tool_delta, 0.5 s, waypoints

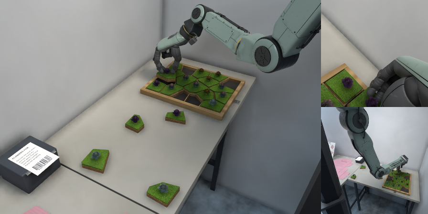R 37 599 1077, 0 100 0, -95 0 30, 25, tips 20 31 149, 31 76 150, 8 76 150, -14 50 70. Base. Camera 671, 1 59 80, 100 -2 0

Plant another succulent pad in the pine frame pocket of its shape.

R500501505500500500486t501507499i499497499m500496499r500500500 B500500500
